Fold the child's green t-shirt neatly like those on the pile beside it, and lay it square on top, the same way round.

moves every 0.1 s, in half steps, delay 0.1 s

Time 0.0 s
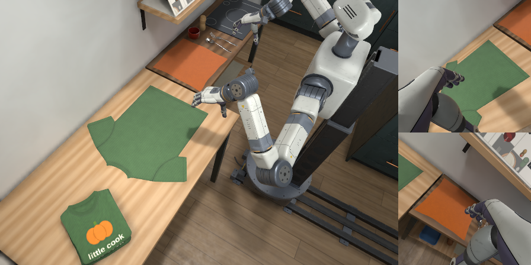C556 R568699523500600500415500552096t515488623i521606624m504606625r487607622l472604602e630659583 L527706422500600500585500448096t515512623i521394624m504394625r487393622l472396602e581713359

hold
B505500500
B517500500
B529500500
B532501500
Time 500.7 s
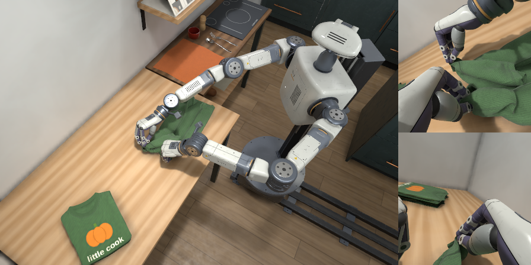C556 R458763413479578441419453466000t514541624i520547625m503550626r487547621l472549609e553720496 L490766404497600509596506472000t515461625i522447626m504448626r487453622l472451609e590716356

R503500491507502507500 L522486474501500504500
R505502491507500507500 L524490474501500504500
R505502491505500505500 L528494473501500504500e530492473
R503500493505502505500 L530496475
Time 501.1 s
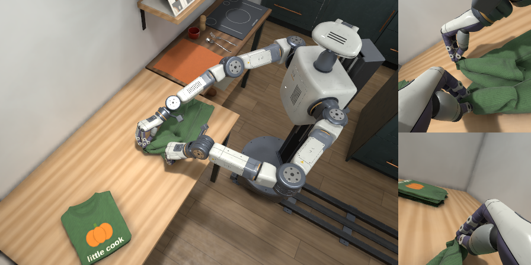C556 R458763412475580445421450465000t514541624i520547625m503550626r487547621l472549609e553718495 L495764399493599509596509472000t515461625i522447626m504448626r487453622l472451609e596715351

R503502493505502505500 L530500475500500502500
R503502491505502507500 L528504475500500502500
R503502491505502505500 L524504476501500504500
R503502493505502505500 L523504478
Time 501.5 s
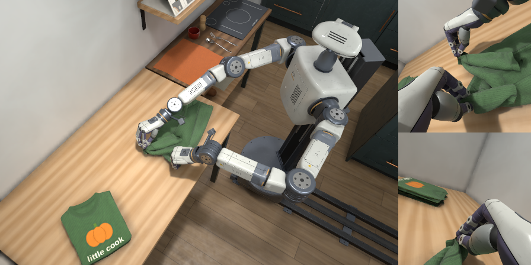C556 R459763411471580448422448464000t514541624i520547625m503550626r487547621l472549609e554718493 L500763393491599509595511472000t515461625i522447626m504448626r487453622l472451609e603715346

R503500495 L523504482498500502500
R502500498503500504500 L518502487
L511502492
hold
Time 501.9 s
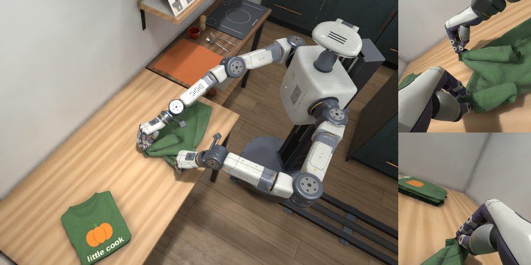C556 R459763410468581450423447463000t514541624i520547625m503550626r487547621l472549609e554717493 L504764390489599508595512472000t515461625i522447626m504448626r487453622l472451609e607716344

hold
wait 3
L500500500500500502500
hold
R498500502 L498500502 B500500501
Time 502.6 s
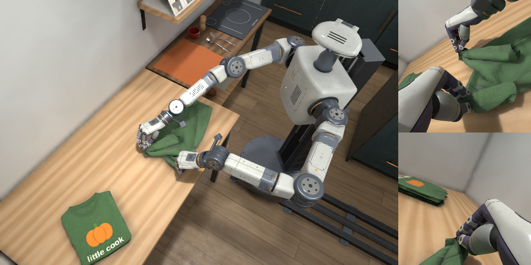C556 R459764410468581450424447463000t514541624i520547625m503550626r487547621l472549609e554717493 L504764390489599508595513472000t515461625i522447626m504448626r487453622l472451609e607716344

R497500509500502500500 L495500507500502500500 B500500503
R495500517500504500500 L492500513 B500500506
R492500526500504500500 L489500518500504500500 B500500508
R489500530500504500500 L486500523500506500500 B500500511
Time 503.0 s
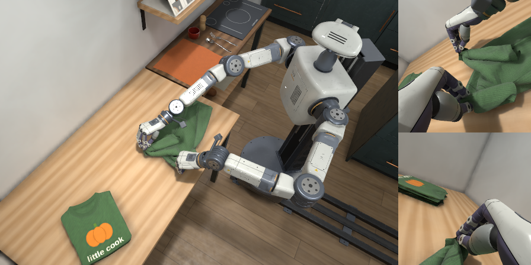C556 R459764410468581450423447464000t514541624i520547625m503550626r487547621l472549609e553716494 L504764390489599508595513472000t515461625i522447626m504448626r487453622l472451609e607716344

R488500537500504500500 L484500527500506500500 B500500513
R487500541500506500500 L483500533500506500500 B500500515
R486500547500508500500 L480500538500506500500 B500500516
R484500551500508500500 L476500540500508500500e469494519 B500500518
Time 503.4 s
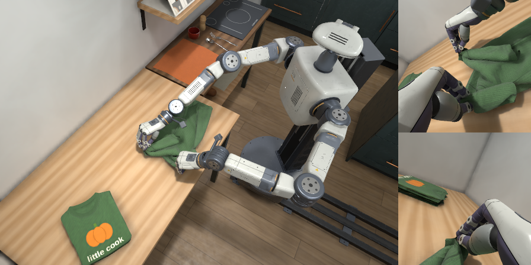C556 R459764410468581450423447464000t514541624i520547625m503550626r487547621l472549609e548714498 L504764390489599508595513472000t515461625i522447626m504448626r487453622l472451609e608717345

R481500556500508500500 L475500543500508500500 B500500519
R482500560500508500500 L475500545500508500500 B500500520
R480500564500508500500 L474500549500508500500 B500500522
R481500566500510500500 L472500551500510500500 B500500523
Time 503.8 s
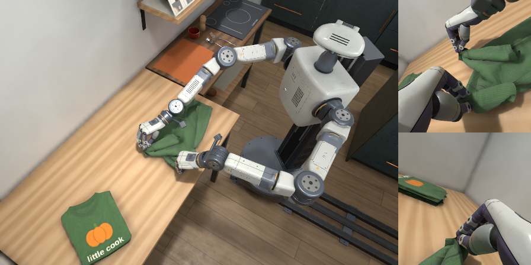C556 R459763410468581450424447464000t514541624i520547625m503550626r487547621l472549609e543712503 L504764390489599508595513472000t515461625i522447626m504448626r487453622l472451609e608716347

R479500566500510500500 L470500554500510500500 B500500524
R479500568500510500500 L470500554500510500500 B500500524
R477500571500510500500 L470500554500510500500 B500500524
R479502568500510500500 L470500554500510500500e461498531 B500500524
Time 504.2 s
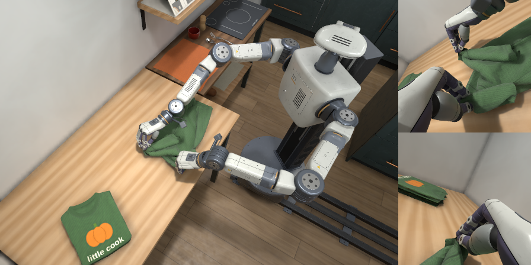C556 R459763410468580450423447464000t514541624i520547625m503550626r487547621l472549609e539711505 L504764390489599508595513472000t515461625i522447626m504448626r487453622l472451609e609717348

R479500566500508500500 L472500551500510500500e461496531 B500500524
R479502566500508500500 L472500551500510500500 B500500524
R479500566500510500500 L472500549500510500500 B500500523
R480500562500510500500 L474500549500508500500 B500500521
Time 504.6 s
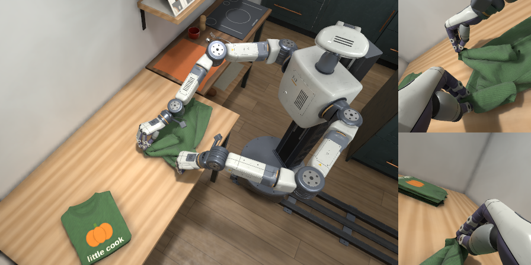C556 R459764410468580450424447463000t514541624i520547625m503550626r487547621l472549609e535713509 L504764389489599508595513472000t515461625i522447626m504448626r487453622l472451609e610717351

R481500558500508500500 L475500547500508502500 B500500520
R483500556500508500500 L477500542500508502500 B500500519
R484502551500508498500 L478500538500508500500 B500500518
R485500545500506500500e496504537 L479500534500506500500 B500500516
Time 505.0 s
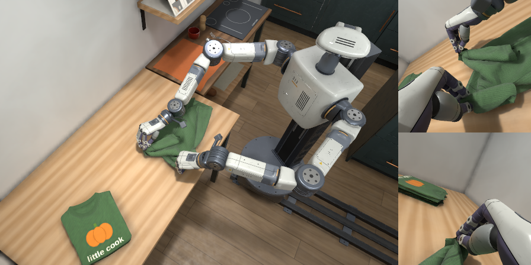C556 R459764410468581450423447464000t514541624i520547625m503550626r487547621l472549609e531715512 L504764390489599508595513472000t515461625i522447626m504448626r487453622l472451609e611718354

R486500539500506500500e498508535 L483500531500506500500e479496520 B500500514
R489500532e499510529 L486500527 B500500512
R490498528500504500500e500506526 L487498520500504500500 B500500510
R493500521e499506516 L490500516 B500500508
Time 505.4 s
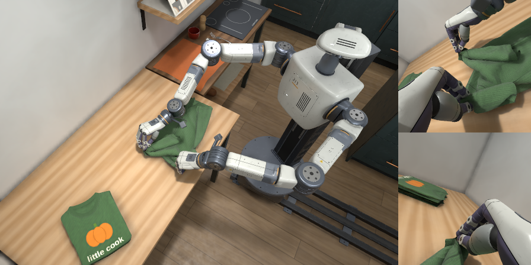C556 R459764410468581450424447463000t514541624i520547625m503550626r487547621l472549609e529716514 L504764390489599508595513472000t515461625i522447626m504448626r487453622l472451609e612718356

R496500513500502500500 L494500511500502500500 B500500505
R497502509 L497500507
hold
hold
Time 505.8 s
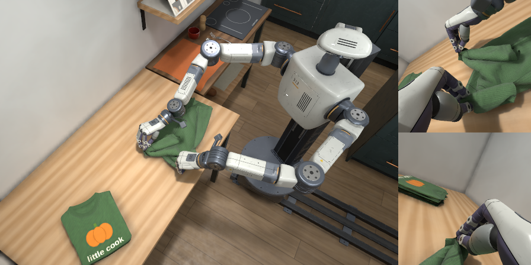C556 R459764410468581450424447463000t514541624i520547625m503550626r487547621l472549609e529717514 L504764390489599508595513472000t515461625i522447626m504448626r487453622l472451609e612718357

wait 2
R500500500
hold
R499502496504500497500 L504502497
R499504492506498497500 L505502495500500502500
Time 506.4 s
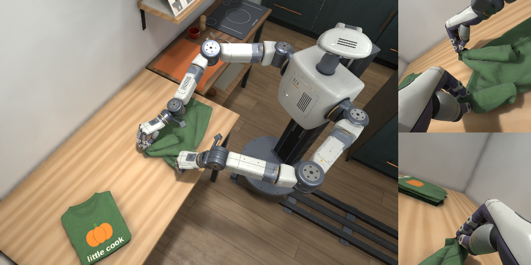C556 R459764410469581451423448463000t514541624i520547625m503550626r487547621l472549609e529716514 L504764390489599508595513472000t515461625i522447626m504448626r487453622l472451609e612718357

R498504490507498495500 L509504492
R498506490507498495500 L511504492500500502500
R498504486509498494500 L511504492500500502500
R498508486511496494500 L511506490502500502500
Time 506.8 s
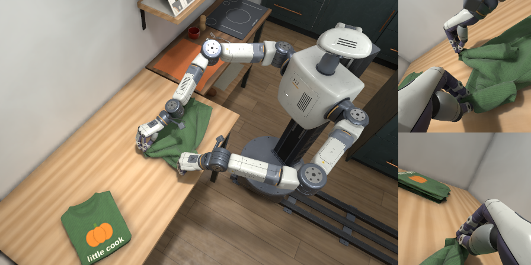C556 R459765408472584454422452460000t514541624i520547625m503550626r487547621l472549609e529713510 L506765388488599508595514472000t515461625i522447626m504448626r487453622l472451609e614718355

R497506484511496494500 L512506490503500504500
R498508486511496492500e509470458 L514506487
R498508486513498492500e514466449 L514506487500500502500
R496506487513498494500e517466444 L512506490500500502500
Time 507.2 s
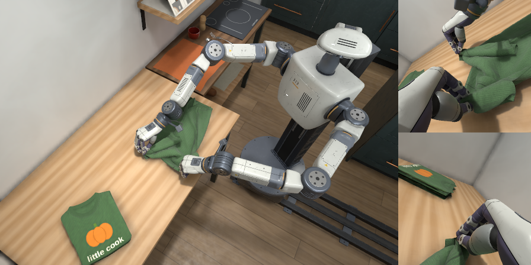C556 R458767405478590461421460453000t514541624i520547625m503550626r487547621l472549609e531705499 L509766386486599510595516472000t515461625i522447626m504448626r487453622l472451609e618720352

R495506485513498494500e518478448 L512506490501500504500
R495504485511498494500e515490455 L512504490
R497504484509498494500e509506466 L512504490500500502500
R497502484509496494500e503524483 L511504490500500502500
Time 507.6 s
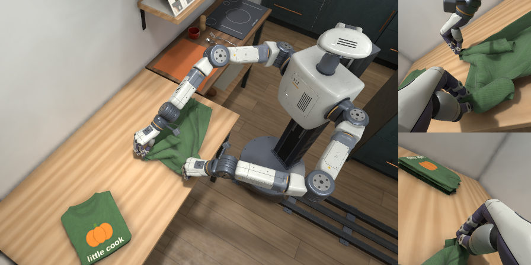C556 R457768403482593468420467449000t514541624i520547625m503550626r487547621l472549609e534702491 L511767384484598510594518473000t515461625i522447626m504448626r487453622l472451609e620721350

R500506486509496492500 L511506492502500502500
R498508490509496492500 L509504490502500502500
R498506490507498495500 L509504492500500502500
R499506492506498497500 L507502495500500502500
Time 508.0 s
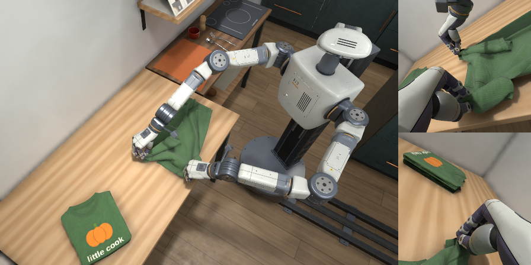C556 R457769400487595473420474446000t514541624i520547625m503550626r487547621l472549609e534708488 L513768382482598511594520473000t515461625i522447626m504448626r487453622l472451609e623722348

hold
R500502500502500500500
L500500500
hold
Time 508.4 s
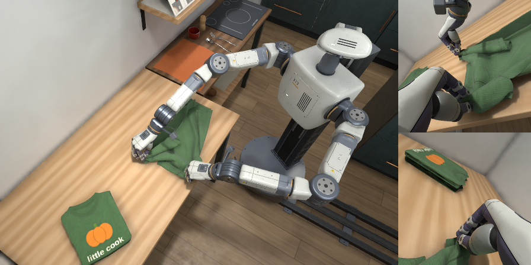C556 R457770400488596475420476445000t514541624i520547625m503550626r487547621l472549609e535710486 L514768382482598511594521473000t515461625i522447626m504448626r487453622l472451609e624722347

hold
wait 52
Re496510503 L504500501
R500502498502500500500 L511502502
R498502500502500498500 L514502502
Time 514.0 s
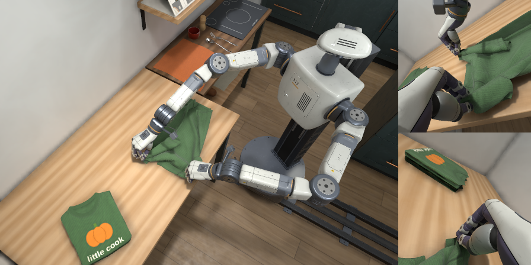C556 R457770400488596475420476445000t514541624i520547625m503550626r487547621l472549609e534711486 L514768382482598511594521473000t515461625i522447626m504448626r487453622l472451609e624722347

R500500498502500498500 L515502504
R500502500504500497500 L517502503
R500504498 L519502505
R500504498504500497500 L521502505e515494491
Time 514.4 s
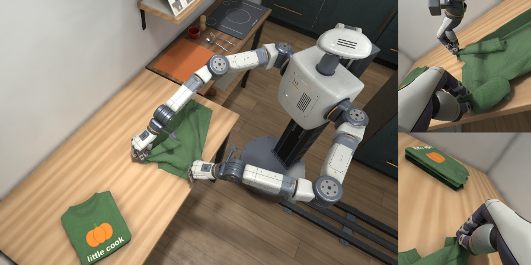C556 R457770399490597477420478444000t514541624i520547625m503550626r487547621l472549609e535712485 L518769382482598511594521473000t515461625i522447626m504448626r487453622l472451609e627722346

R500502498e503510491 L521502507e517494491
R500502498504500499500e503512491 L521504505e515496491
R500506500504500497500 L521504505e517498491
R498502498504500497500 L521502505e517496491
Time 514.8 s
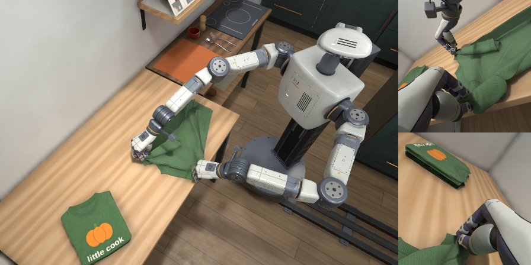C556 R457771399491598480420481444000t514541624i520547625m503550626r487547621l472549609e536715483 L522769384482598511594521473000t515461625i522447626m504448626r487453622l472451609e631721343

R498502498 L521502505
R500500498502502500500 L519502505
R500502498504500497500 L517502503
L515504504
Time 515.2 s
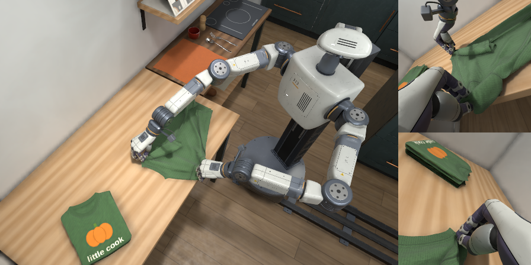C556 R457771399493598482419483444000t514541624i520547625m503550626r487547621l472549609e537716480 L526770384481598511594521473000t515461625i522447626m504448626r487453622l472451609e634721342

L511502504
L506500501
hold
hold
